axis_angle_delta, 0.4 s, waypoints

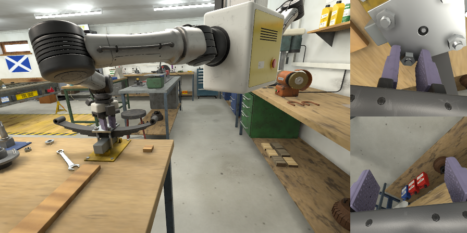R 275 -415 336, 0 0 -100, 0 -100 0, 94. L 355 438 131, 0 0 -100, 9 -100 0, 25. Base. Camera -347 710 383, 70 -65 -30, -69 -72 -4

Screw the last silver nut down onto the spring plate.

right position: 0.0 0.0 0.0
left position: 0.0 0.0 0.0; rotation: 0.00 0.00 1.00 51.6
